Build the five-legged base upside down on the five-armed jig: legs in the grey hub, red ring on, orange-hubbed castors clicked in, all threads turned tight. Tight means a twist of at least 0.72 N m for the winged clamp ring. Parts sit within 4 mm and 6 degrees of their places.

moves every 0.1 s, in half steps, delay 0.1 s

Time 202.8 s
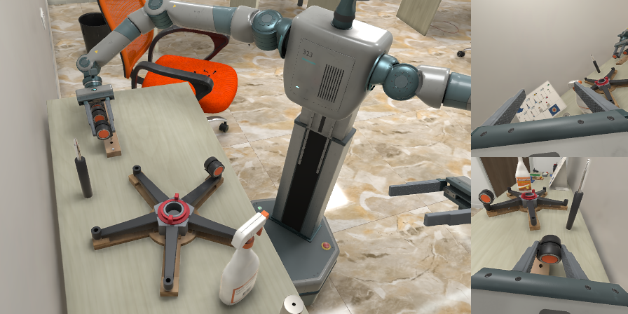C543 R409746530531555422406506466056e450668625 L610657389401507484489542590128e737639458

R563464379498510501500
R566478374498510501500
R567484372498512501500e483498465
R568486372500512502500e483502457
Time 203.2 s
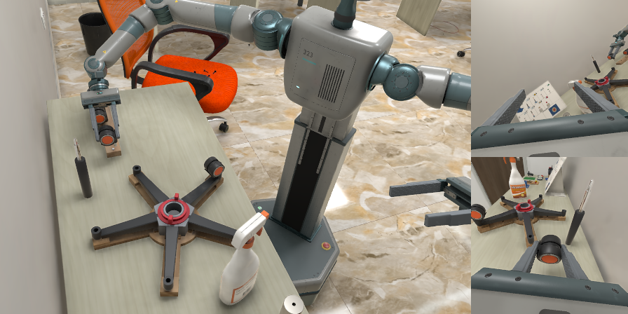C543 R419741510527555421404506472056e449668623 L610657389401507484489541590128e737639458

R568486372500512502500e481502450
R568486374500512502500e478504437
R567488372498512501500
R567486372498512501500
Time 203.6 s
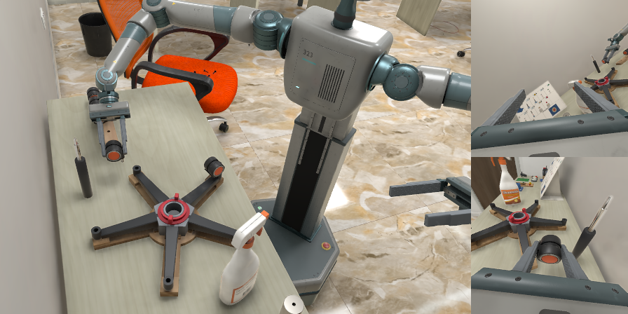C543 R429739490521555419403505478056e446668615 L610657389401507484489541590128e737639458

R568488372498510501500
R568488372500510502500
R568488372500510502500
R568486372500512502500
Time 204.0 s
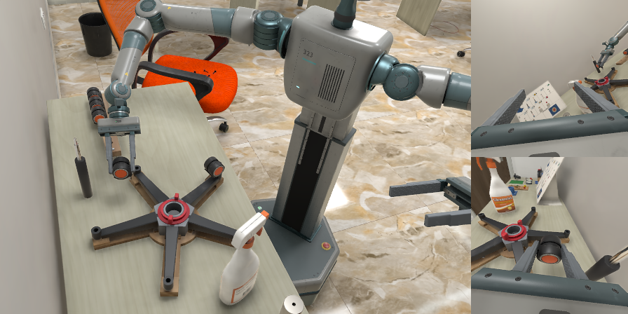C543 R439738469516554418401504484056e442665599 L610657389401507484489541590128e737639458

R568486374500512502500
R566484376500512502500
R563486377500512502500e520392306
R561486377501512502500e536408307
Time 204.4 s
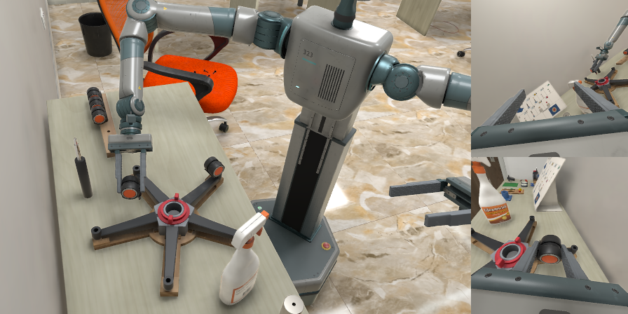C543 R449736451511554417401503489056e440654579 L610657389401507484489541590128e737639458

R559488376501512502500e545434322
R561488377501512504500e550458337
R564488375499512504500e553480352
R566490376499512504500e554496365
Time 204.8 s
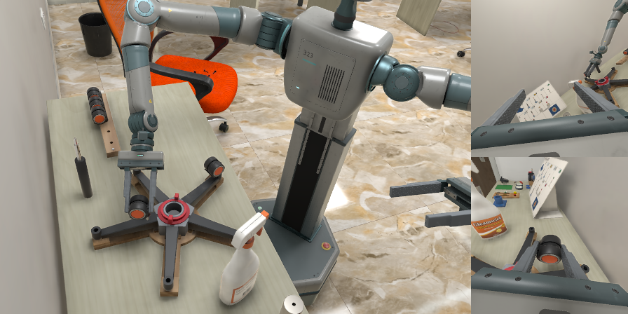C543 R460734428505554416400502496056e448640545 L610657388401507484489541590128e737639459

R566490376500512502500e559504370
R566492376500512502500e561514379
R565492379500512500500e561524387
R560496391500512500500e560526399
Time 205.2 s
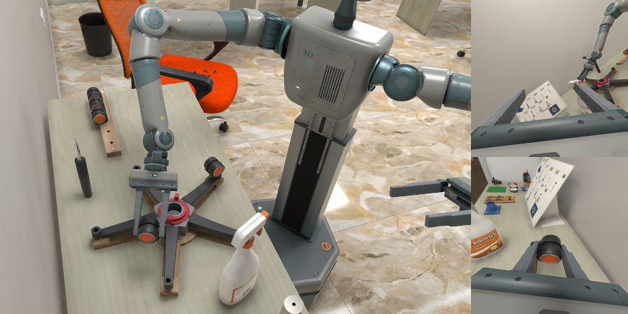C543 R469733410499554416400501501056e455640530 L610657388401507484489541590128e737639459

R552504407500510500500e555530414
R535512436e539536439
R521522464e521544464
hold
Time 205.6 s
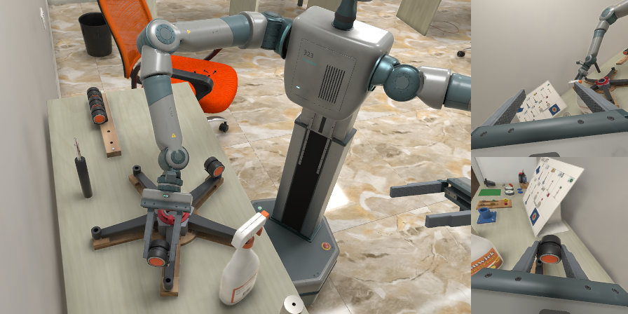C543 R478734393494555417400500507056e464646515 L610657388401507484489541590128e737639459

R502510499
hold
hold
hold
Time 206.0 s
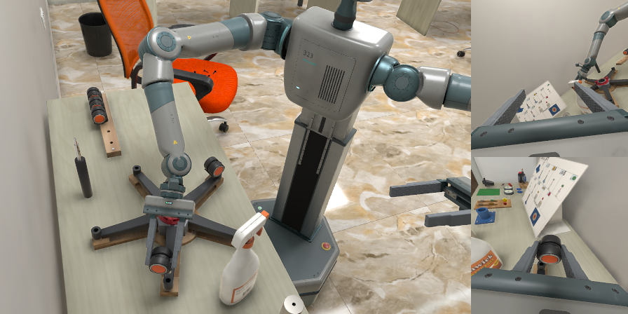C543 R478736392494554416400501507056e464648514 L610657389401507484489541590128e737639459

hold
hold
hold
R497498505
R496498507
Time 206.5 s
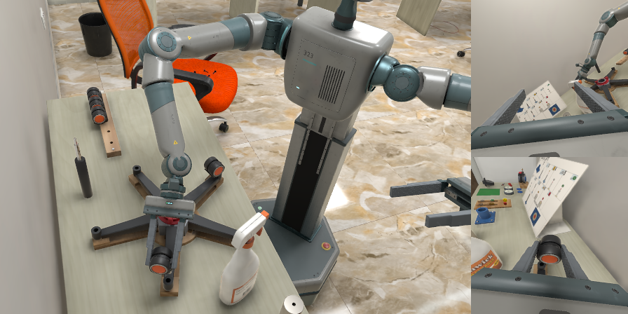C543 R479736392494554416400501507056e464648514 L610657388401507484489541590128e737639459

hold
hold
hold
hold
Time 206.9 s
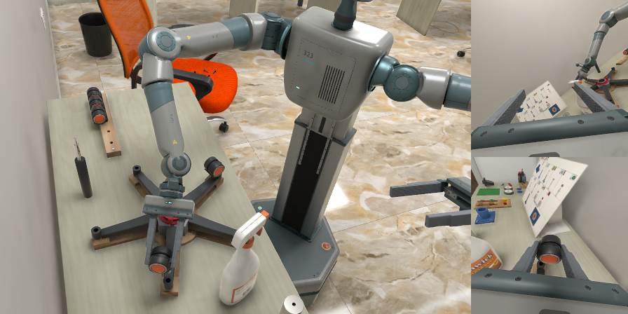C543 R478736392494554416400501507056e464648515 L610657388401507484489541590128e737639459

R500506502
R498516500500500502500
R498528500
R496536499498500501500
R498538500
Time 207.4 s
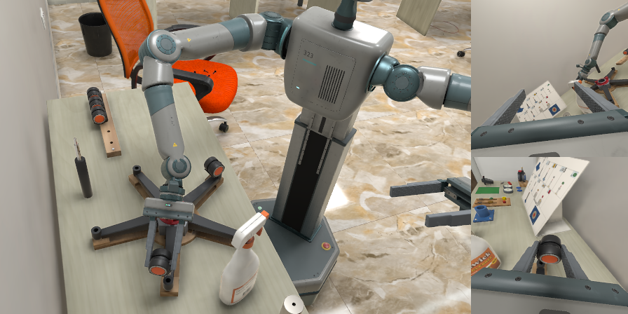C543 R478740392494554416400500507056e464652514 L610657388401507484489541590128e737639459

R498542501
R500540502
R499544504
R501542504
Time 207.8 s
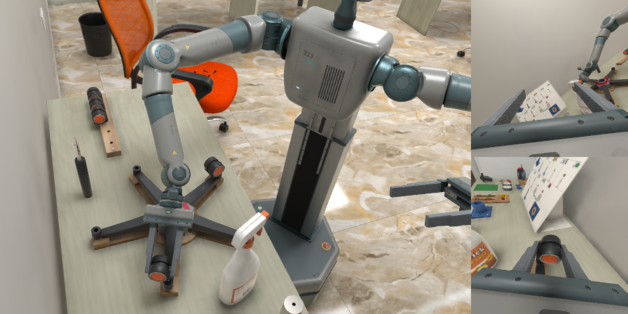C543 R478747391494554416400500507056e464659514 L610657388401507484489541590128e737639459

R499544504
R500542502
R500542502
R499550504
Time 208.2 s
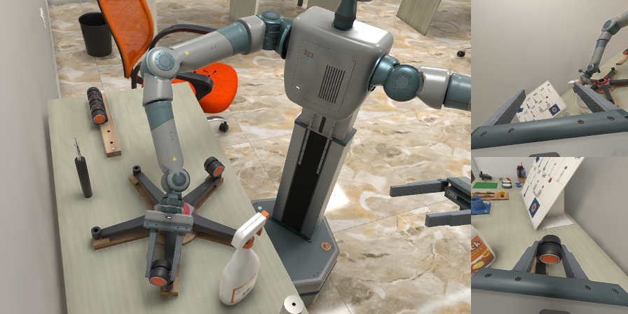C543 R478751391494553416400500507056e464663514 L610657389401507484489541590128e737639459

R499560504
R501566504
R501570504
hold
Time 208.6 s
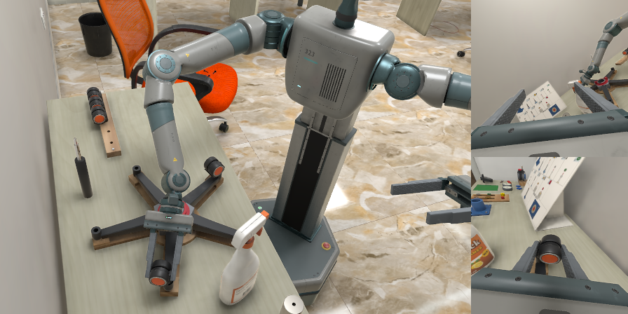C543 R478751391494550414400500507056e463669515 L611656390401507484489542590128e736639458

R501562504
R501534504
R499504504
R499494504511502498500
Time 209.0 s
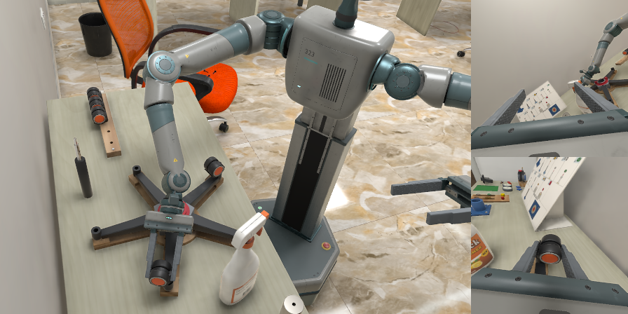C543 R478752391494550414400499507056e463668516 L611657389401507484489542590128e736640458

R501488504
R499486504
hold
R501486502
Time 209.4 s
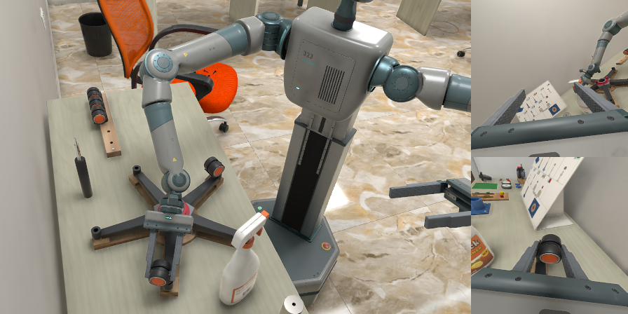C543 R477751391493552415400500508056e463665515 L610657388401507484489541590128e737639459

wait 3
R501494502504500501516
hold
R501492502
R500488502
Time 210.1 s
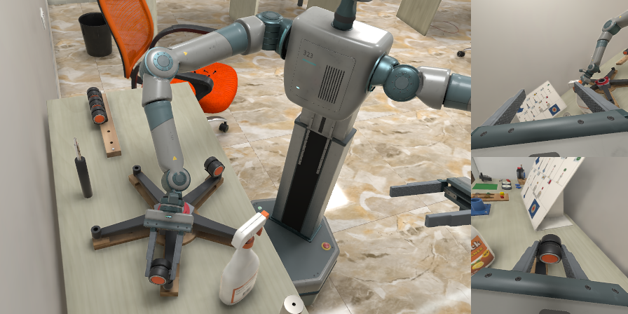C543 R477750392493552415400500508056e463664515 L610657388401507484489541590128e737639459

R500468502
R499448506504502499500
R493434531504510501500e494432509
R482432561502522500500e472446541
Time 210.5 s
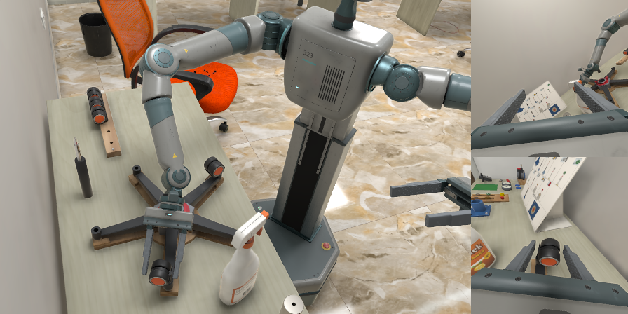C543 R477745392493553416400500508072e463657515 L610657388401507484489541590128e737639459

R468444601502534500500e457464564
R458460630500544500500e446494582
R452472647502548500500e448510584
R450480655502552500500e452518581
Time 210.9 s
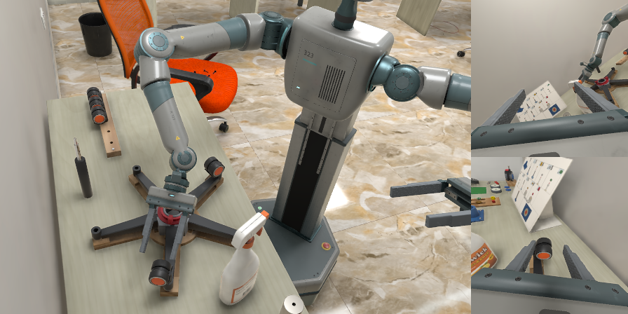C543 R473737406478554419403499526072e455653527 L610657389401507485489541590128e737639459

R446484656501554502500e461512571
R442490655501554502500e470510561
R435494655500554502500e475510556
R432498655500554502500
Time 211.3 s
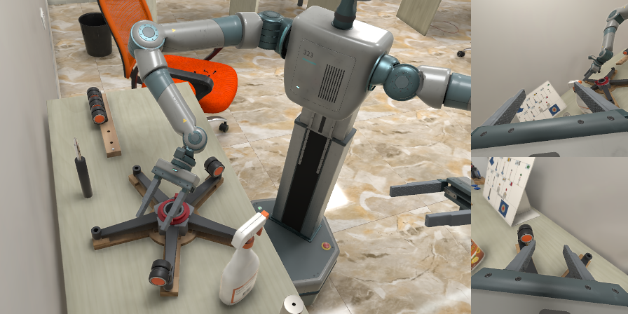C543 R465735430456554429414498552072e449655538 L610657388401507484489541590128e737639459

R426500653500554500500
R422502652502556500500
R420506652502556500500
R420508652501556502500e481514555
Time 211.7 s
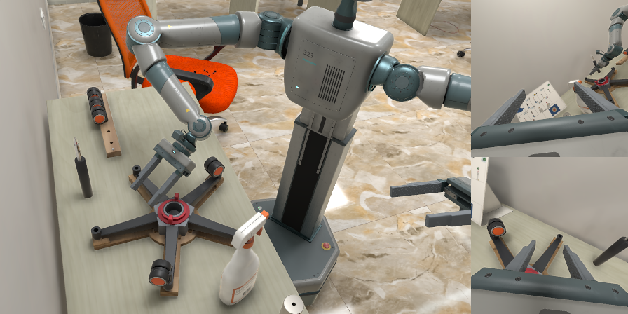C543 R453735454437554444433498574072e446657548 L610657389401507485489541590128e737639459

R418508651501556502500e483512558
R418508651501556502503e484510560
R416510651501556502500
R418512649502554500500
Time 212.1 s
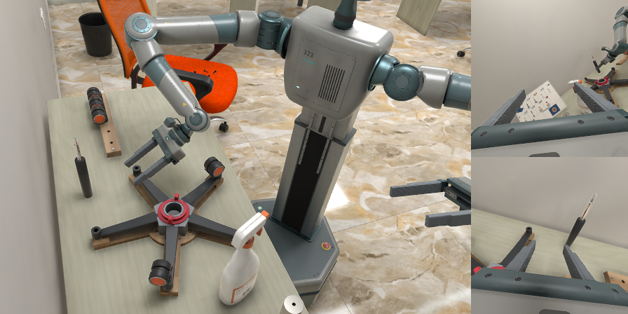C543 R442736474425554463454497589075e443658555 L610657388401507484489541590128e737639458

R416514649502554500500
R418514649502554500500
R418512649502554500500e492508572
R421510648502554500500
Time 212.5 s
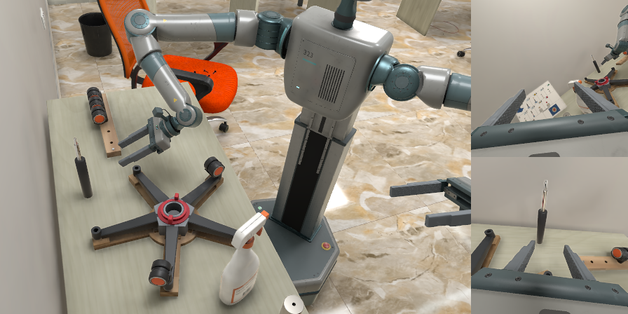C543 R428738500417555490485496599075e441661570 L610657389401507484489541590128e737639458

R423510648502554500500
R425510649502554500500
R427510649502554500500
R427510649502554500500e502504570
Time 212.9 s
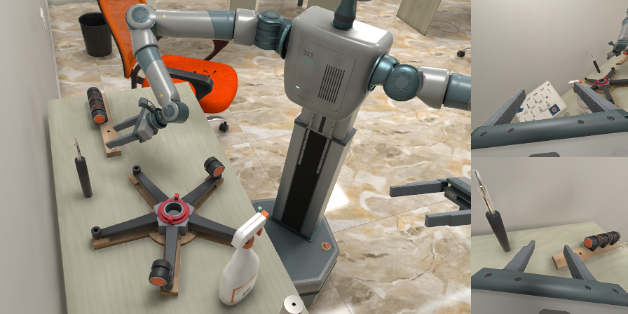C543 R415740523417555514514495599075e440662583 L610657388401507484489541590128e737639458

R429508648502554500500e504502571
R431506648502554500500e505498567
R433506649500554500500
R435506649500554500500
